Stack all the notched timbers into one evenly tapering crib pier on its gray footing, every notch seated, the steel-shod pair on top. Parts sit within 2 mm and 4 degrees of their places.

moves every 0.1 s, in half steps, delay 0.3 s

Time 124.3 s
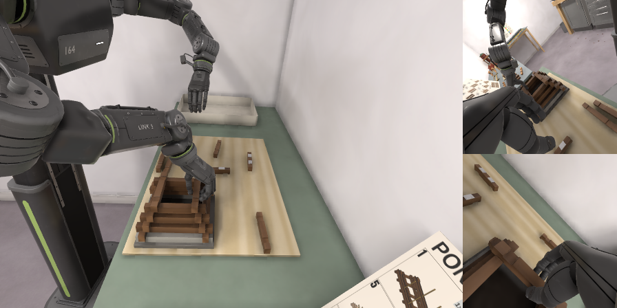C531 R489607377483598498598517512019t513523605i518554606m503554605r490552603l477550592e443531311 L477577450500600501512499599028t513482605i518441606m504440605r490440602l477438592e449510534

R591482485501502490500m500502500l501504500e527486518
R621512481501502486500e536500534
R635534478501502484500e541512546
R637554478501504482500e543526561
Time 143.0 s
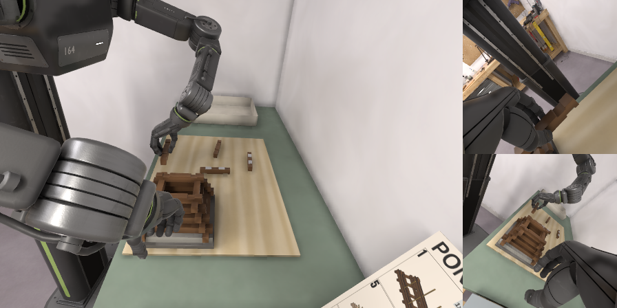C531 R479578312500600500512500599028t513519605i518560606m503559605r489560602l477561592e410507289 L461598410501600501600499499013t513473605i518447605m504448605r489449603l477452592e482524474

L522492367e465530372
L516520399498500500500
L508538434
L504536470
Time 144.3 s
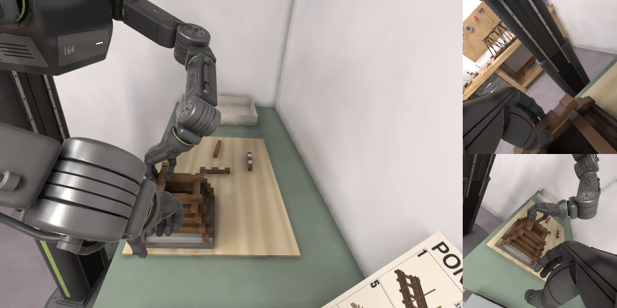C531 R479578312500600500512500599028t513519605i518560606m503559605r489560602l477561592e410507289 L466597378500600500600500499013t513473605i518447605m504448605r489450602l477452592e476528442

L498518502e489508483
L498514504
L498508504
L498504504
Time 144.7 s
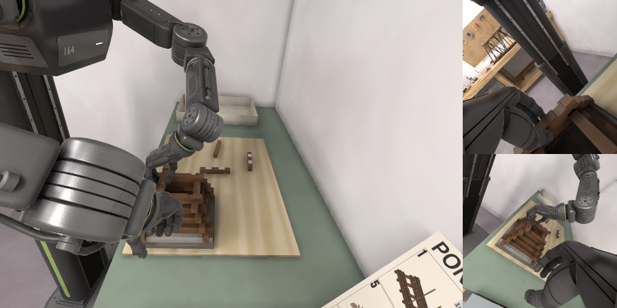C531 R479578312500600500512500599028t513519605i518560606m503559605r489560602l477561592e410507289 L467600377497600501600503494013t513473605i518447605m504448605r489450602l477452592e474528438

hold
L498500502
hold
hold
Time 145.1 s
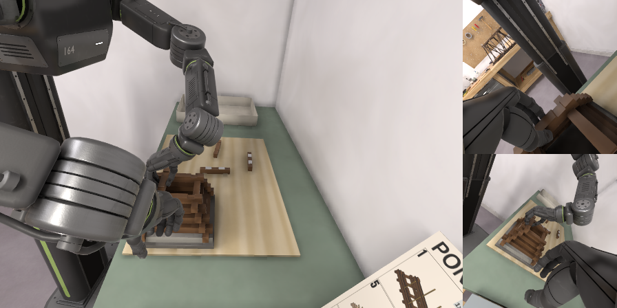C531 R479578312500600500512500599028t513519605i518560606m503559605r489560602l477561592e410507289 L467602377497600501600503494013t513473605i518447605m504448605r489450602l477452592e473529437

Lt499498500r501500500
Lt499500500i500501500m500501500r500501500
Lt500501500i500499500m500499500r500499500l500499500
Lt500502500i500498500m500498500r500498500l500498500
L498496504t500502500i500497500m500497500r500497500l500497500
L496490504t500503500i500496500m500496500r500496500l500496500
L498470508500496500500t500506500i500495500m500494500r500492500l499489500
L499450516500488498500t500502500i499500500m500499500r500497500l500493500e524482535
L508446539500468498500t500503500i500499500m500498500r500496500l500493500e535492582
L516454563500448496500m500499500l501497500e539498620
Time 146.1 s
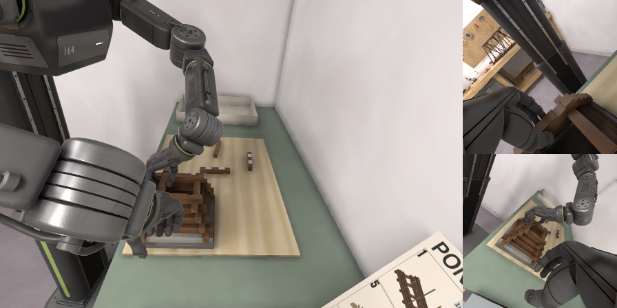C531 R479578312500600500512500599028t513519605i518560606m503559605r489560602l477561592e410507289 L467601377497600501600503494020t513477605i518443606m504444605r489446602l477448592e474528438

L525472584500432496500e536496646
L527486592500422496500e525490654
L527498594502420496500e514484649
L525504594502418496500e502484644
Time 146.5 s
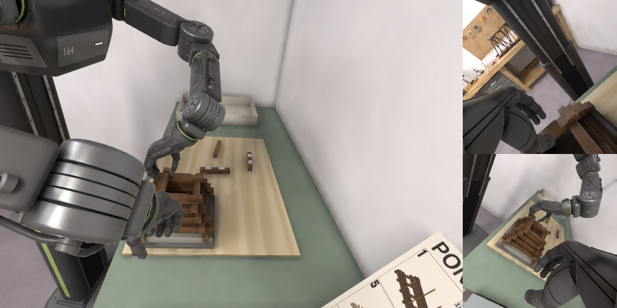C531 R479578312500600500512500599028t513519605i518560606m503559605r489560602l477561592e410507289 L468593383499600501599501513026t513480605i518441606m504441605r489441602l477439592e480526455

L523510593504418494500e492482636
L525514594504418494500e485478627
L525516594504420496500e477478619
L525518596504420496500e472476609
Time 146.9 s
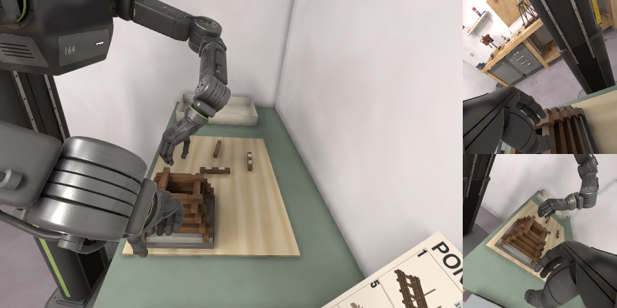C531 R479578312500600500512500599028t513519605i518560606m503559605r489560602l477561592e410507289 L473593399501600502583498555026t513480605i518441606m503441605r489441602l477439592e482524480

L527520596506420496500e468476600
L527522594506418498500e465478592
L527524594504418498500
L527526594504418500500
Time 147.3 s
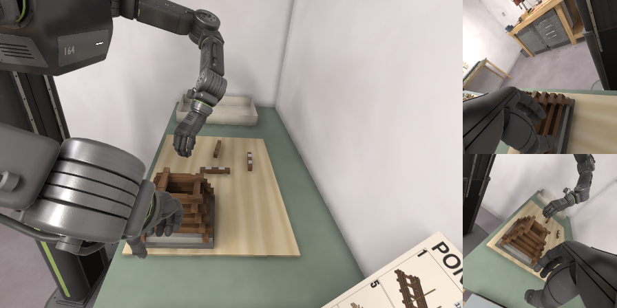C531 R479578312500600500512500599028t513519605i518560606m503559605r489560602l477561592e410507289 L478596414503600506550494586026t513480605i518441606m503441605r489441602l477439592e477519498

L527528594504418500500
L527528594502418500500
L527530594502418500500
L527530596500418498500
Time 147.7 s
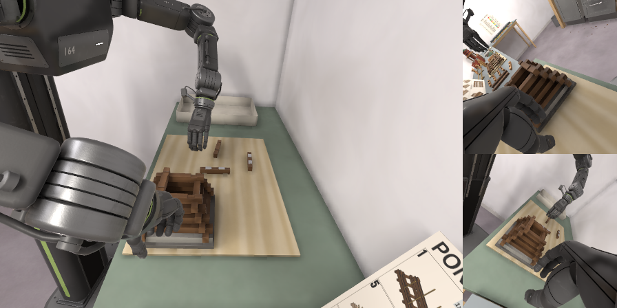C531 R479578312500600500512500599028t513519605i518560606m503559605r489560602l477561592e410507289 L482600429500600509506491599026t513480605i518441606m503441605r489441602l477439592e470518513

L527534596498418498500
L527536598496418496500
L527538598496418494500
L527538598496418494500
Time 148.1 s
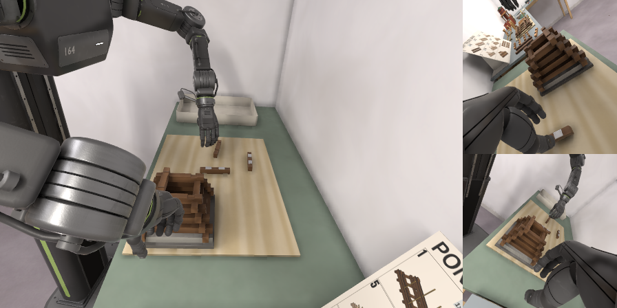C531 R479578312500600500512500599028t513519605i518560606m503559605r489560602l477561592e410507289 L487605444495600509461490592026t513480605i518441606m503441605r489441602l477439592e458523524

L527542596494418492500
L527544596494418492500
L525548592496420492500
L523550587498426492500e472528502
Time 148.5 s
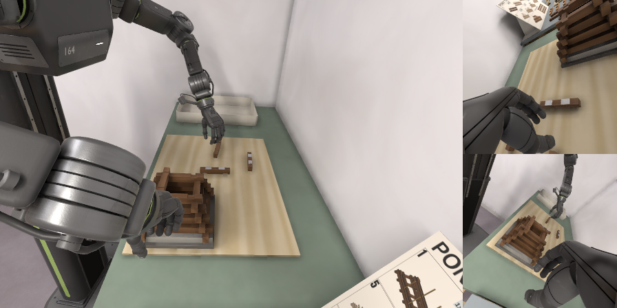C531 R478578312500600500512500599028t513519605i518560606m503559605r489560602l477561592e410507289 L491611459495600504424493565026t513480605i518441606m503441605r489441602l477439592e446528531

L520552571500438494500
L515548555500452494500
L508536533500470496500
hold
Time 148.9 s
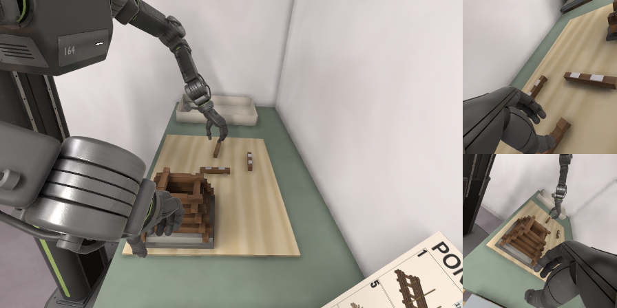C531 R478578312500600500512500599028t513519605i518560606m503559605r489560602l477561592e410507289 L496619474498600500404498527026t513480605i518441606m503441605r489441602l477439592e440532533

hold
hold
hold
hold
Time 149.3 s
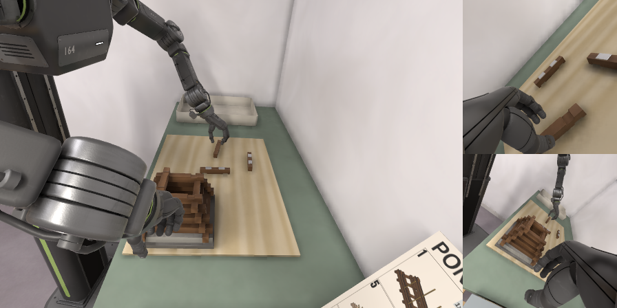C531 R479578312500600500512500599028t513519605i518560606m503559605r489560602l477561592e410507289 L498625479500600499400500510026t513480605i518441606m503441605r489441602l477439592e440535532

hold
L498516498t500493500i500506500m500505500r500506500l500505500
L498532498
L498538498t500493500i500506500m500506500r500506500l500505500
L498532498t500494500i500506500m500506500r500506500l500505500
L498520500t500494500i500506500m500506500r500506500l500505500
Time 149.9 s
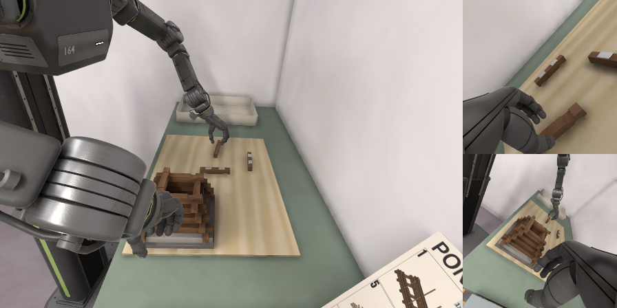C531 R479578312500600500512500599028t513519605i518560606m503559605r489560602l477561592e410507289 L497626479500600500400500510021t513477605i518444606m504443606r489443603l477441592e440537531

Lt500496499i500502499m500501499r500501500l500507500
Lt500495498i499502499r500502499
L498498500
L498478496r500501500
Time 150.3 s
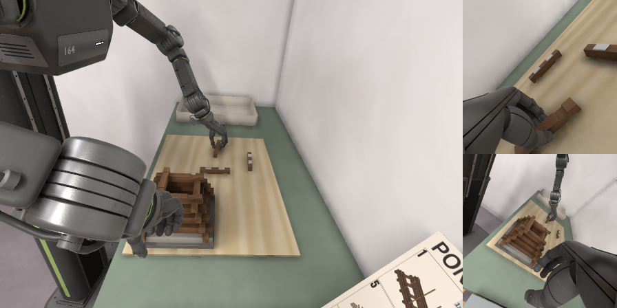C531 R479578312500600500512500599028t513519605i518560606m503559605r489560602l477561592e410507289 L498631478500600500400500510012t513474606i518449606m503449606r489450603l477448592e440539529

L499454486
L494426460
L490410429500498500500
L486406401e531496484
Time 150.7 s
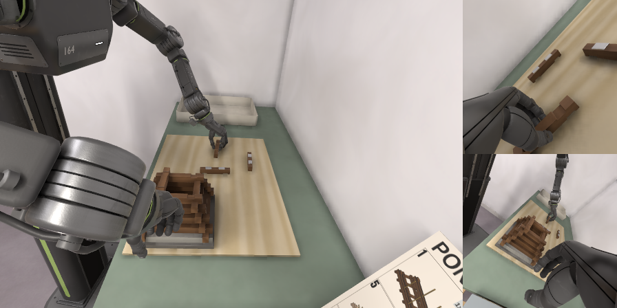C531 R479578312500600500512500599028t513519605i518560606m503559605r489560602l477561592e410507289 L497630478500600500400500510013t513474605i517448606m503448605r489449603l477452592e440538530

L483410381500498500500e544512466
L482420367500498500500e555528447
L482430359500496500500e560542427
L480440359e563548413
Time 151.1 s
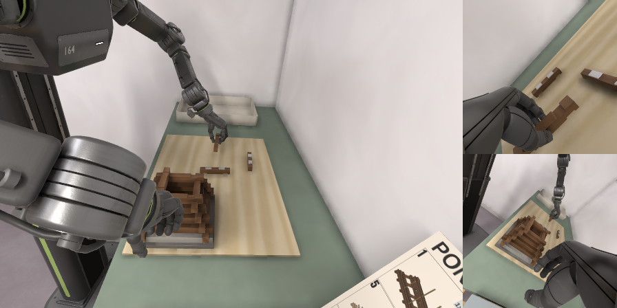C531 R478578312500600500512500599028t513519605i518560606m503559605r489560602l477561592e410507289 L496616466500600500400500509013t513474605i517448606m503448605r489449603l477452592e444537528

L480446359e580528398
L479456371498498500500e620464389
L482464389e641408380
L489472409500498500500e635380375
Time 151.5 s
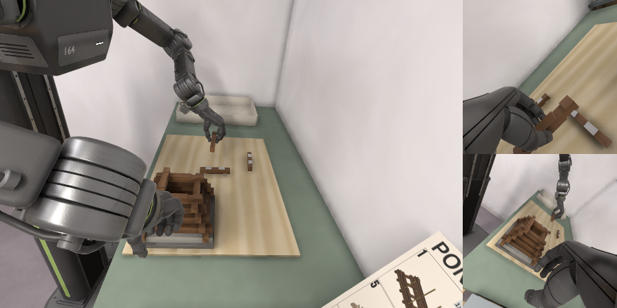C531 R479578312500600500512500599028t513519605i518560606m503559605r489560602l477561592e410507289 L494605444500600500400500507013t513474605i517448606m503448605r489449603l477452592e454543516

L491476415e610382364
L490474397502496500500e587394337
L485470375e564406321
L482472357502496500500e539426314
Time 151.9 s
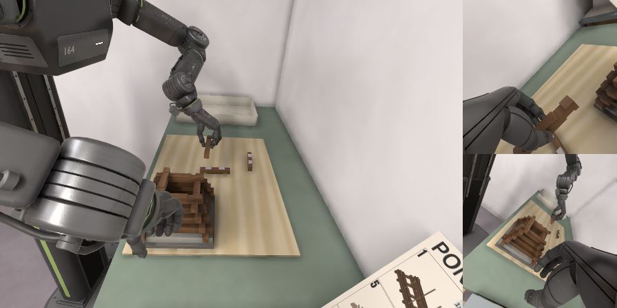C531 R479578312500600500512500599028t513519605i518560606m503559605r489560602l477561592e410507289 L491599424500600499400500506013t513474605i517448606m503448605r489449603l477452592e476529496

L481476349e512452320
L478484351500496500500e491474333
L480496365e478500359
L482510391e474522398
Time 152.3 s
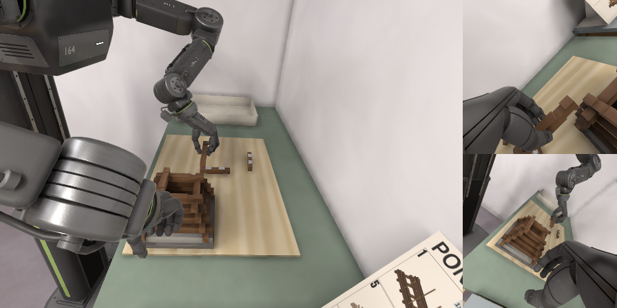C531 R479578312500600500512500599028t513519605i518560606m503559605r489560602l477561592e410507289 L489595404500600500400500504013t513474605i517448606m503448605r489449603l477452592e484516467

L486518423
L490516457
hold
hold
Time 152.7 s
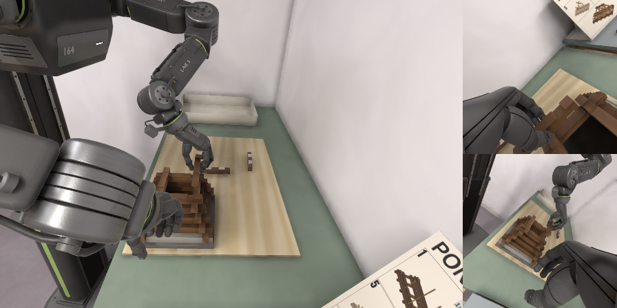C531 R479578312500600500512500599028t513519605i518560606m503559605r489560602l477561592e410507289 L487595382500600501400500502013t513474605i517448606m503448605r489449603l477452592e480517447

hold
hold
L496506504498500496500
L494512506496500492500
